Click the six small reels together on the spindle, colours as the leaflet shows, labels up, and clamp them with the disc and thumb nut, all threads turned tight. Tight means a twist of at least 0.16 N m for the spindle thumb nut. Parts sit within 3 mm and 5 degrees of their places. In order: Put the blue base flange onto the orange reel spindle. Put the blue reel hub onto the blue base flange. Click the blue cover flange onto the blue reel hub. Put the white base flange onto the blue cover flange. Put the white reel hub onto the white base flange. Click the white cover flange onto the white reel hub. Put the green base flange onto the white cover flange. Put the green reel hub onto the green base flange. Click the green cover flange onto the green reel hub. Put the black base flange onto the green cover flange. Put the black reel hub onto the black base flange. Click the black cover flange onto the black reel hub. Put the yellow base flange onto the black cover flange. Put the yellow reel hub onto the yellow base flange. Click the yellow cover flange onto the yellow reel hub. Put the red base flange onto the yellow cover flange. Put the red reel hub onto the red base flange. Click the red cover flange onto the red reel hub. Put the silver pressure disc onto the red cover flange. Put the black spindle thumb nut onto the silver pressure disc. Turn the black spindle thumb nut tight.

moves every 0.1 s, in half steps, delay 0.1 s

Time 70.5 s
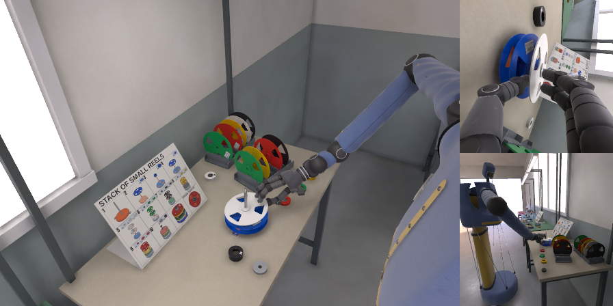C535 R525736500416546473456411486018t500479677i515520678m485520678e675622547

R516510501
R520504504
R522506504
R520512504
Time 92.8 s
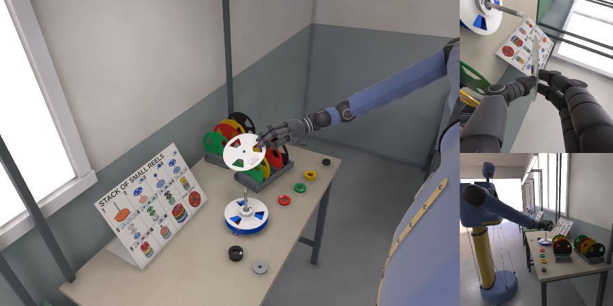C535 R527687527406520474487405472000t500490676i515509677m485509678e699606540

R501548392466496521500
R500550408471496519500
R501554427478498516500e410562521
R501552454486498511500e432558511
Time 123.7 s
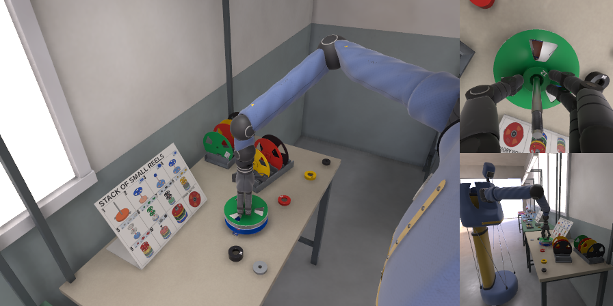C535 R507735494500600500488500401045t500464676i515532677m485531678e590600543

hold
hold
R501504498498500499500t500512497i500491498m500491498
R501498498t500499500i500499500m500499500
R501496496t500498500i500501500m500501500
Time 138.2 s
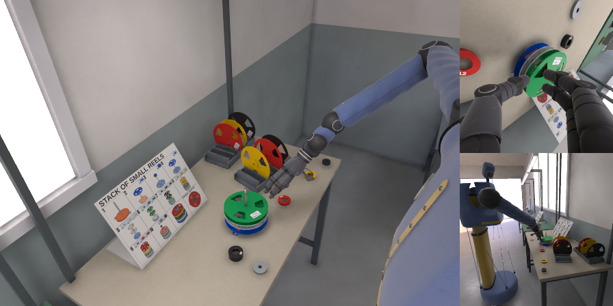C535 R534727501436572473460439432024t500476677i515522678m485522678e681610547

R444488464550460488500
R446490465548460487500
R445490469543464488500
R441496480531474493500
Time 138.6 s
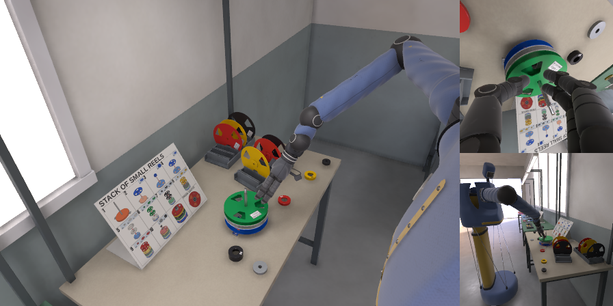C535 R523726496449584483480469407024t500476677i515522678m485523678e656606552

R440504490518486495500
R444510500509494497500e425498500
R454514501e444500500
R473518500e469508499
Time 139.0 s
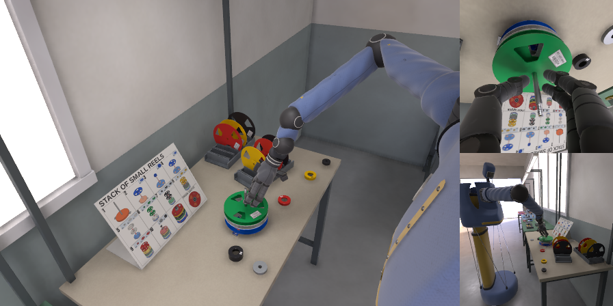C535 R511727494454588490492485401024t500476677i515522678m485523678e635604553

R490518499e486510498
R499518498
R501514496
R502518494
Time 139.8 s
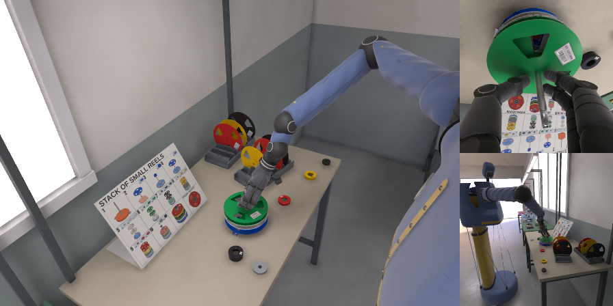C535 R507731495454588491492486401023t500477675i515523677m485523678e630605552

Rt500504499i500495499m500494498
R502518494t500507499i500493499m500493498
R502502494t500508498i500492498m500494498
R502478494
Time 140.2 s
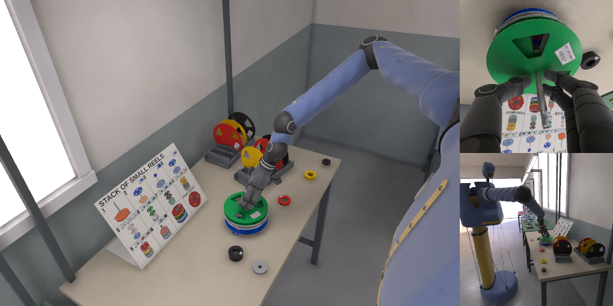C535 R507731494454588490492485401015t500481674i515522676m485516676e630605552

R503440497t500501500i500497500m500501500e520470504
R503404497t500493502i500504502m500506502e524454503
R504390495t500490503i500507502m500510502e525450501
R503392497t500499503i500500502m500500502e521452500
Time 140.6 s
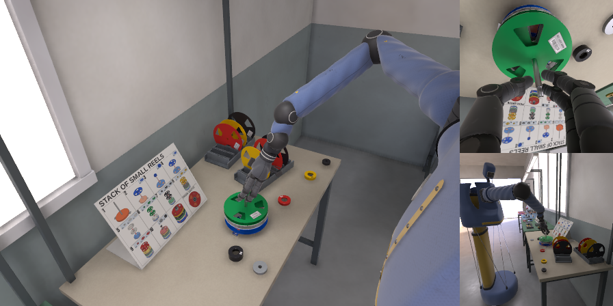C535 R507718495454588490492485401015t500481675i515519677m485518677e633600553

R505414504501502498500t500502501i500497501m500497501e527462500
R510438516501504498500t500504500e530474498
R524462538501510496500t500503499i500498499m500498499e548486500
R540470562501516496500t500507498i500495498m500495498e561492499
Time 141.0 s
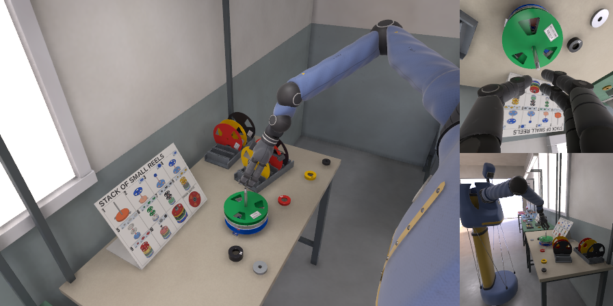C535 R509702497454588492490485402014t500481676i515518678m485517678e638592553

R557480582502522494500t500501500i500498500m500499500e576498498
R563486596502526494500t500503499i500496499m500496499e587498495
R568492602502528494500t500497501i500501501m500502501e584508492
R565488603502528492500e580502491
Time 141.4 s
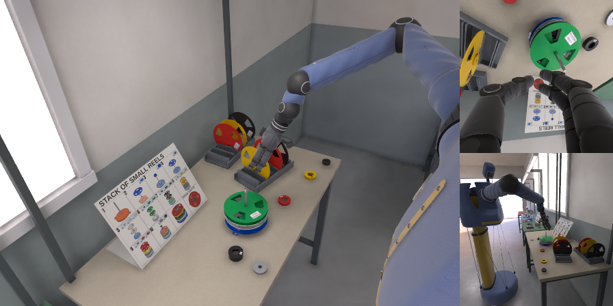C535 R519699513456590499475486404008t500484675i515515677m485515677e653590552

R565490603502528492500
R565492603502526492500
R565490603504528493500
R565492603504528493500e556508488
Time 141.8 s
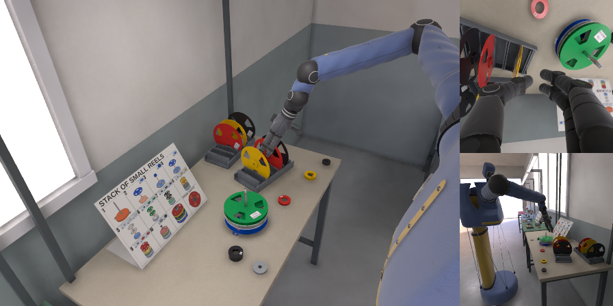C535 R535697539461592508455489412012t500482676i515516678m485516678e670592550

R565492603504528493500e550504488
R564492601502526492500e539502489
R558494591502524492500
R548492577504522495500
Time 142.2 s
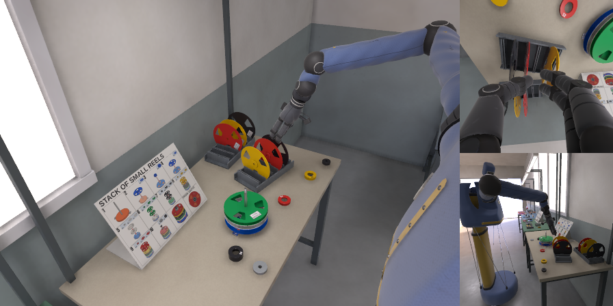C535 R549697561468593516438492422012t500482676i515516678m485517678e681593547

R536492555504516495500
R523494534503510497500
R512496516
hold
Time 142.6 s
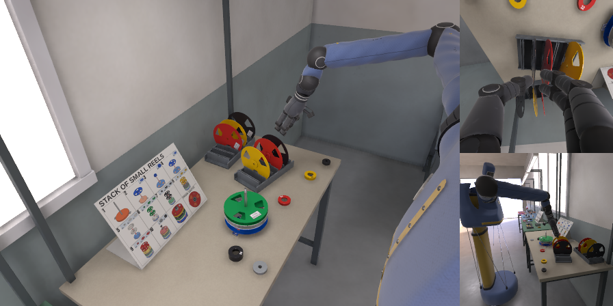C535 R556696572472594520430494429012t500482676i515516678m485517678e685594545

hold
hold
hold
R494514500
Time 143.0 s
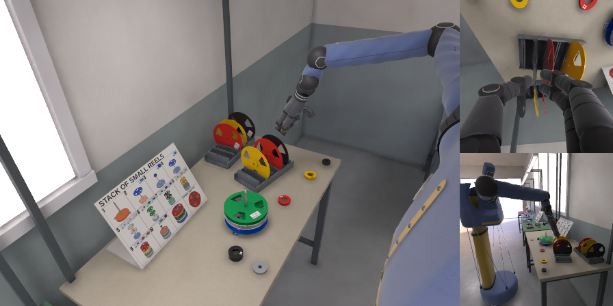C535 R556696572472594521430495429012t500482676i515516678m485517678e685594545

R488532505501502498500
R483548507
R483550509e472504508
R488544507502502501500e479504506
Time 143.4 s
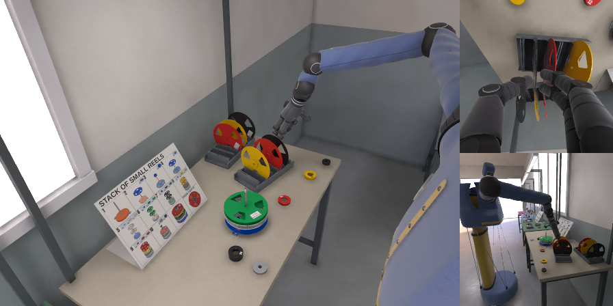C535 R553704574474594521429496429012t500482676i515516678m485517678e681595547

R490532505e482502505
R493528502
R494522505
R498514501
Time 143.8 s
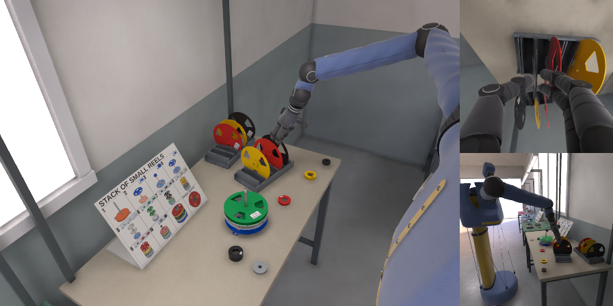C535 R551712576474594522429496430012t500482676i515516678m485517678e676595548

hold
hold
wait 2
R501498498t500503500i500496500m500496500
R501500498t500504500i500495500
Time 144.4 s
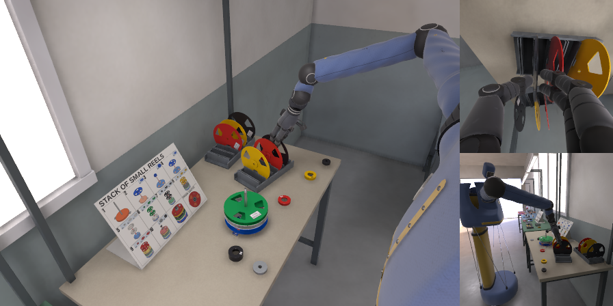C535 R551713576473594522429496430012t500482676i515516678m485517678e676596548

Rt500504500i500495500m500495500
Rt500504500i500495500m500495500
Rt500504500i500495500m500495500
R499496498t500504500m500495500
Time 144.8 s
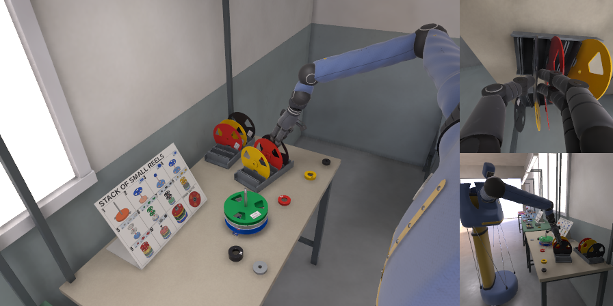C535 R551714576473594522429496430003t500486676i515511678m485512678e675596548

Rt500505498i500496498m500496498
R501494496t500516492i500488494m500488494
R504478495t500525485i500480489m500481489
R505454491t500527484i500478489m500479489
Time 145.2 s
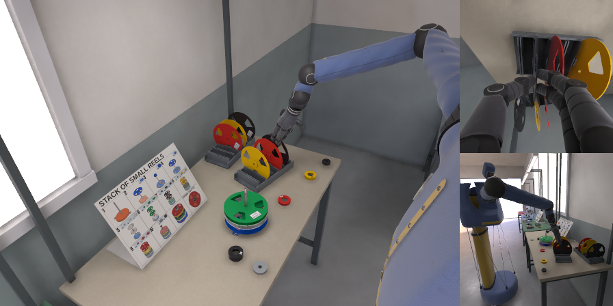C535 R551714576473594522429496430000t500489676i515509678m485509678e675596548

R510428488t500527484i500478489m500479489
R513408485
R516390480
R518376476t500526485e528476490
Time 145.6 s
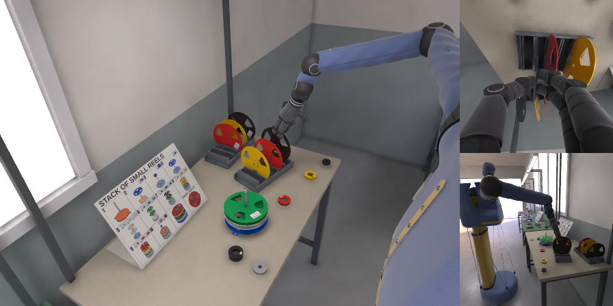C535 R552703575473594522429496430000t500490675i515508677m485508677e681594547

R517378478
R516384475498500499500
R511406464492500506500
R505430449485502516500
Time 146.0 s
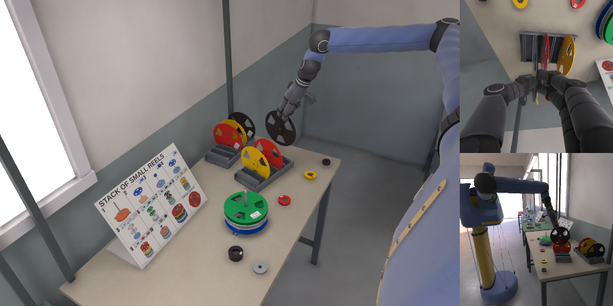C535 R555679571472594522429496430000t500490675i515508677m485508677e687590545

R496456430477504529500
R485480412467504540500
R473510402459502546500
R463532401455500551500
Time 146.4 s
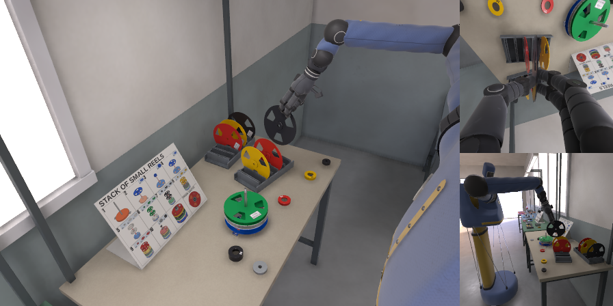C535 R555667559459590512430477433000t500490675i515508677m485508677e700596540

R458546402455500553500
R459552406457500552500
R462552411460500549500
R466550419461502547500
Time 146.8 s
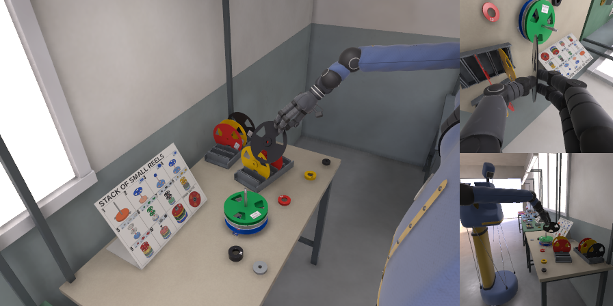C535 R544675536428568485446432450000t500490675i515508677m485508677e714604532

R469548424464502544500
R473546431470502539500
R473544436473502536500
R474542440473500534500e427502541
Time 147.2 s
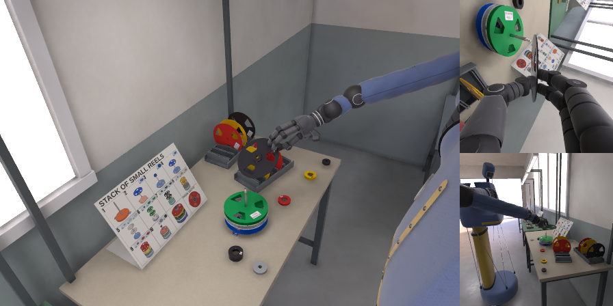C535 R537685520412540473468410470000t500490675i515508677m485508677e713606533

R477540445474500532500e408502550
R479538450477502529500e391508549
R481538453480502525500e389524544
R481540453480502523500e382540540
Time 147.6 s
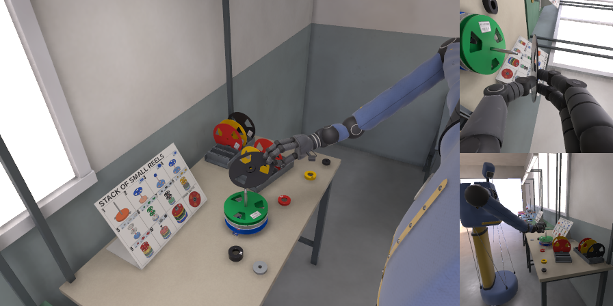C535 R531693509406515469488402487000t500490675i515508677m485508677e695606542

R482548457483502522500
R484552462485502521500
R493550475490502514500e430564510
R500542487e471552500
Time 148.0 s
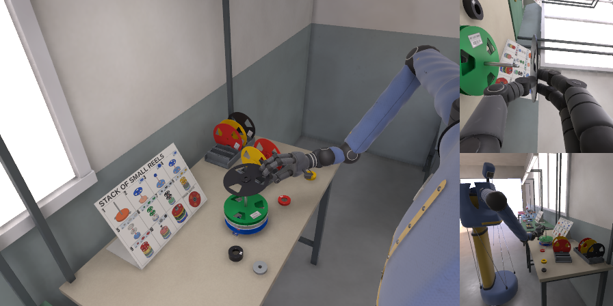C535 R527702501405498468502400499000t500490675i515508677m485508677e673616548

R504524495
hold
hold
hold
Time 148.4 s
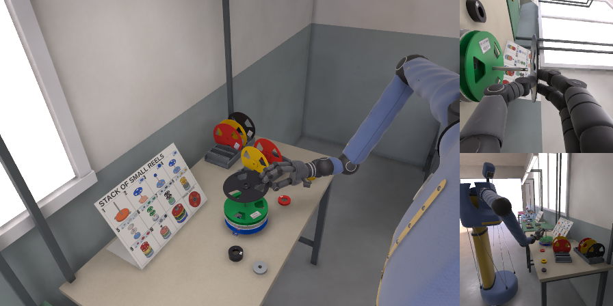C535 R527708500405495469505400502000t500490675i515508677m485508677e669623548

hold
hold
hold
R499506498
R496514499e497520497
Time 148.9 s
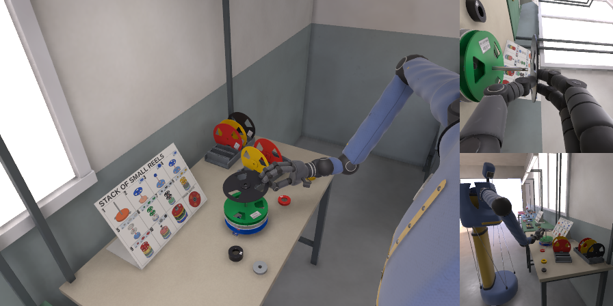C535 R527709500405495469505400502000t500490675i515508677m485508677e669623548

R496518499e499524496
R501518498e504524495
R501516496e501520496
R501514496e501518496
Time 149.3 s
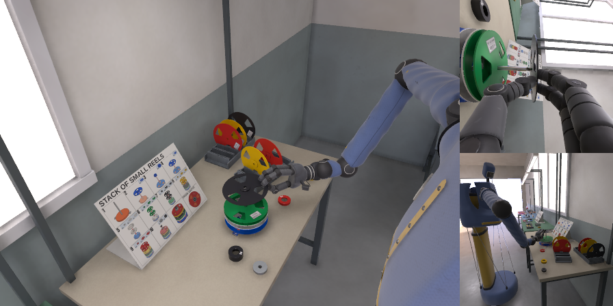C535 R526713500405495469505400502000t500490675i515508677m485508677e668626548

hold
hold
R501496498
hold
hold
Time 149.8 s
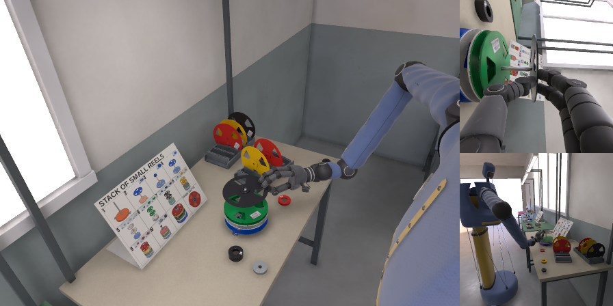C535 R526715500405495469505400502000t500490675i515508677m485508677e669628547

hold
R499498498t500514493i500488495m500489495
R499500498t500501500i500499500m500499500e507512496
Rt500499500i500501500m500501500
Rt500498500i500503500m500502500
Rt500497499i500503499m500503499
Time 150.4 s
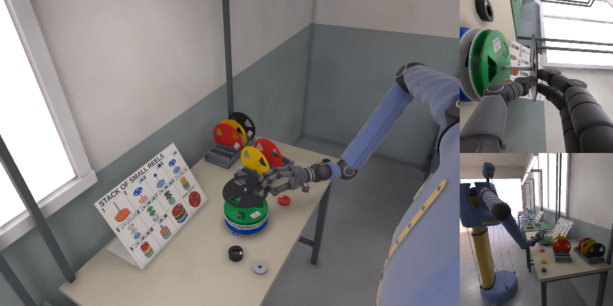C535 R527715500405495469505400502000t500488676i515510678m485510678e670630547

R501498496t500492500i500509500m500508500
Rt500490501m500508500
R501498496501500498500t500494501
R499504498503500490500t500499500e520492497
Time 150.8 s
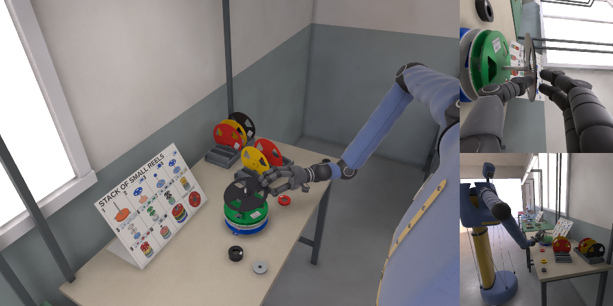C535 R526715500405495469505400502011t500482676i515516678m485515678e670630547

R497508497506500481500t500501500e539482495
R499514498509500471500e545470495
R497518495512500466500e536460498
R495524494515500458500e529454500
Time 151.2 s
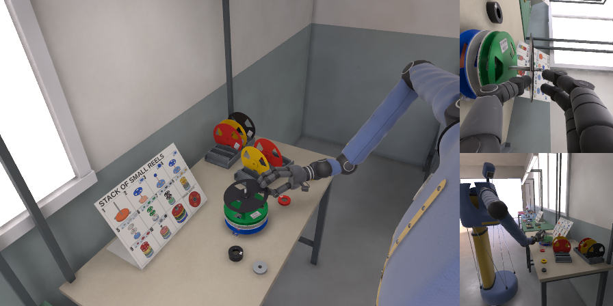C535 R526718500405507469493400498018t500479676i515520678m485519678e676626546

R493530494516498453500
R493530494517498451500
R495526496513498456500
R504516499509500469500
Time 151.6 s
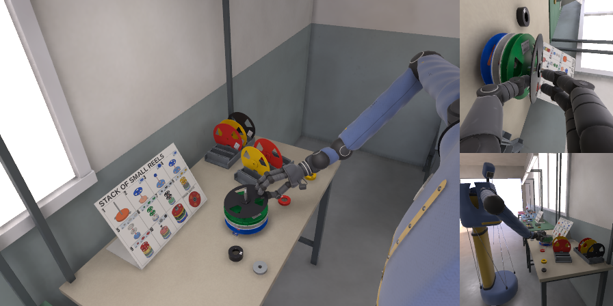C535 R525724500411534471467406489018t500479676i515520678m485520678e679618546

R514508502506500481500
R520502502
R520502504
R520508504
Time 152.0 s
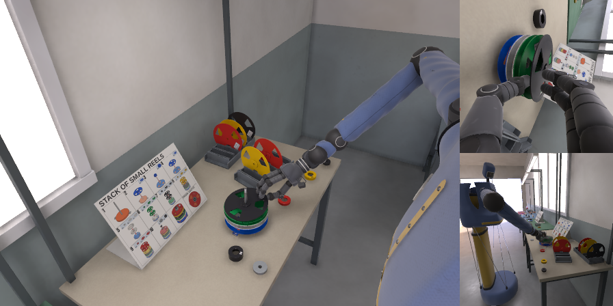C535 R527729500419553473450415484018t500479676i515520678m485520678e680615547

R516514503
R514518502
R512520502t500497502
R512522502t500493503
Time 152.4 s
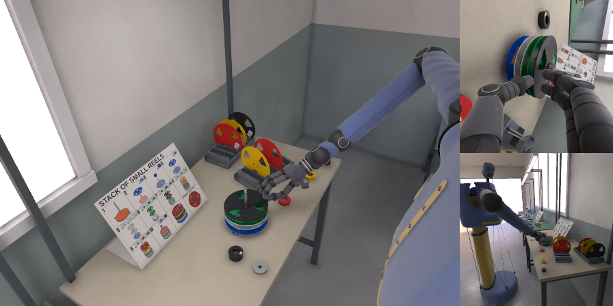C535 R530731501419553473450415484013t500485674i515520678m485520678e682615546

R510518501t500497501
R509510498
R503500497502500501500
Rt500501500
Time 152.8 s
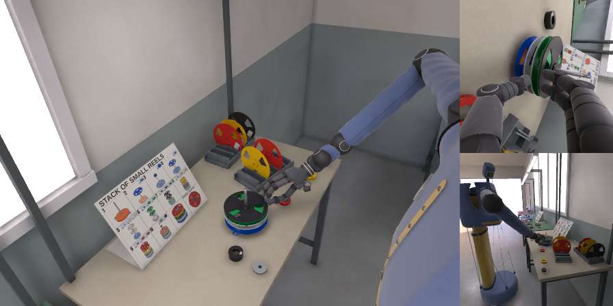C535 R533736502420553473449415484019t500478677i515520678m485520678e682617546

hold
R501498498
hold
R506490500t500492500i500508500m500508501
R516474503t500483500i500517500m500517501
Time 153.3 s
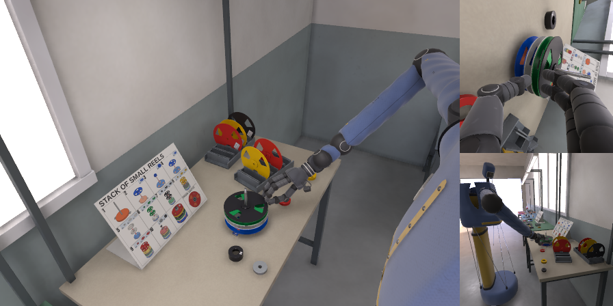C535 R533736502419553474450415483018t500479677i515520678m485520678e682617546

R524460505t500476500i500523500m500523500
R529454502501498498500i500519500m500519500
R519454493506492495500
R500460479513484491500e506476500
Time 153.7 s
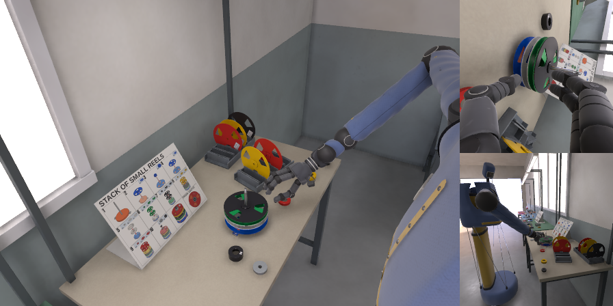C535 R537729503420553474449415483062t500457677i515541678m485541678e690613543

R479468460520474487500
R463470441527466481500
R455474428532460476500
R450476424535456475500e372474537
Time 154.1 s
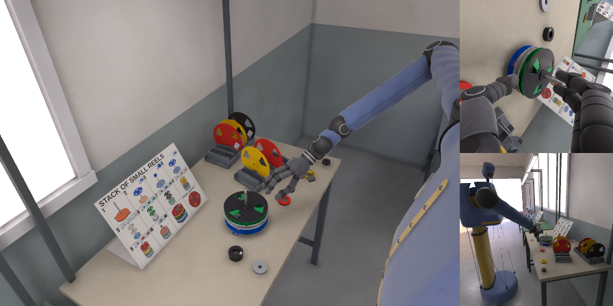C535 R534722496430564469447423463069t500454677i515546678m485546678e685610545

R448484422537454475500e348480534
R446490421536454477500e342498526
R448496422532456478500e337518514
R453502427529460479500e336514505
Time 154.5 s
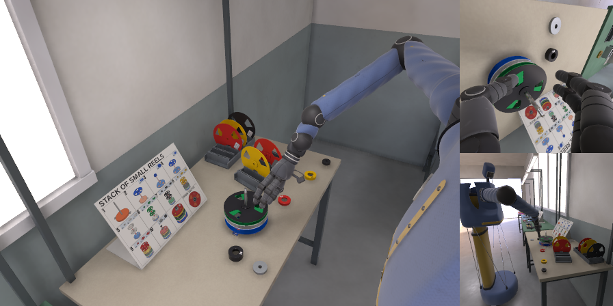C535 R526720483449579468452442434070t500454677i515546678m485546678e656607552

R456504432529464481500
R456504437526466483500
R458508439526468483500
R459510442526468483500e333474467
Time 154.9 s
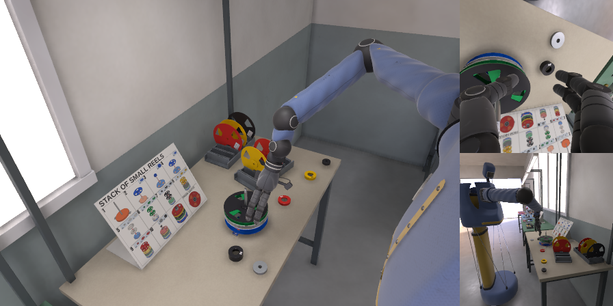C535 R515721468470592474470466411070t500454677i515546678m485546678e622607552

R458516444524466482500e334478455
R457522448524466484500e341484444
R461530449524466484500e346488435
R463540457524466484500
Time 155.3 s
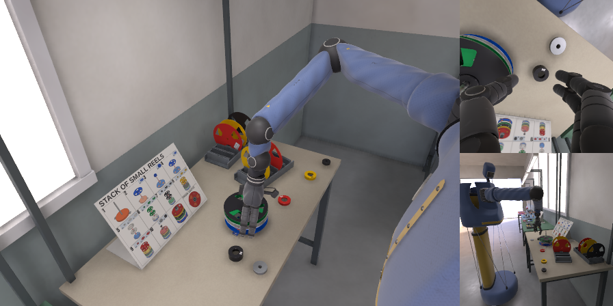C535 R507725457486598485490484402070t500454677i515546678m485546678e588603543

R466542469521470485500
R475534480516478488500
R485524487511484493500
R493510494
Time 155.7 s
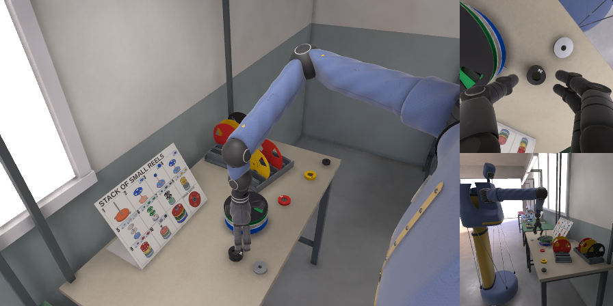C535 R500734451499600498511498401070t500454677i515546678m485546678e562603529

hold
hold
R501498498
hold
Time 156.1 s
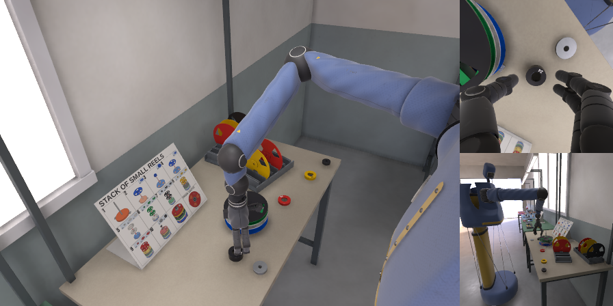C535 R499735451500600500514500401070t500454677i515546678m485546678e559603527

hold
R499500498
R497512497
R490526497
R487538496
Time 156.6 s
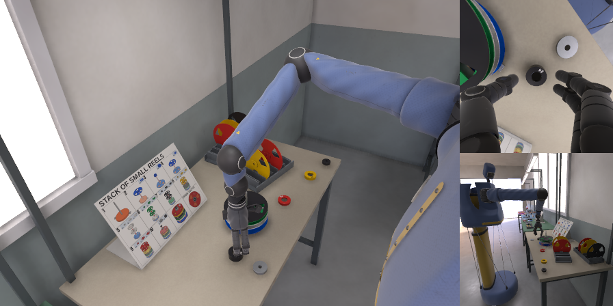C535 R498737451500600500514500401070t500454677i515546678m485546678e559604527

R485544495
R489540497e490524491
R496532499
R501526498
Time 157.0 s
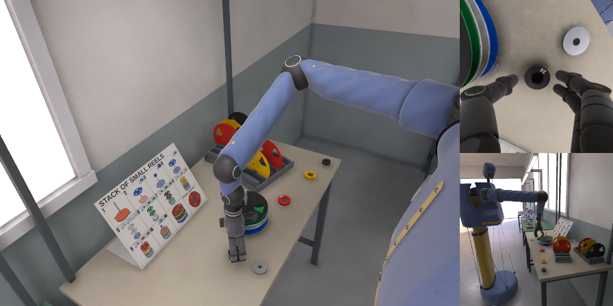C535 R495746451500600500514500401070t500454677i515546678m485546678e556610525

R501522496
R501512498
hold
hold
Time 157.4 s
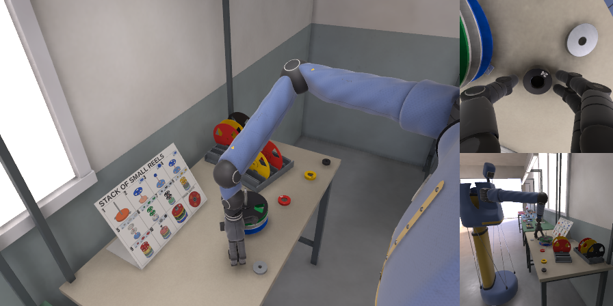C535 R495751451500600500514500401070t500454677i515546678m485546678e556613524

hold
R501498496t500509500i500492500m500491500
R501500498t500512500i500488500m500488500
R501502498t500512500i500488500m500488500
Rt500506500i500495500m500494500
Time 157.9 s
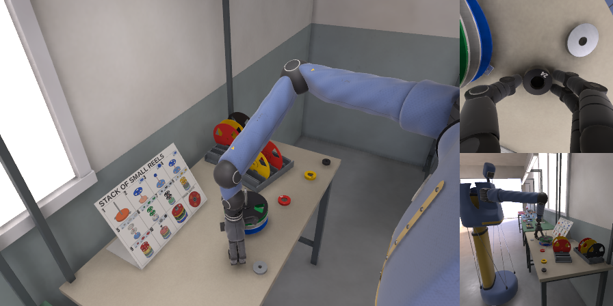C535 R495751451500600500514500401052t500463677i515537678m485537679e556613524

Rt500502499m500498499
Rt500507498i500496499m500495499
Rt500512497i500491498m500491498
Rt500515496i500489497m500488497
hold
R501494496t500515496i500489497m500488497
R501478496i500489498
R499462498
R501456498
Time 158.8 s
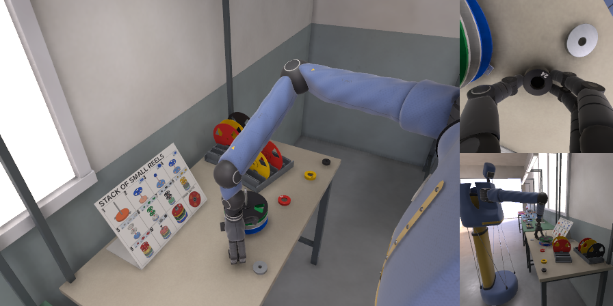C535 R496750451500600500514500401047t500465677i515535678m485535678e556613524

R501460498
R501474498
hold
hold
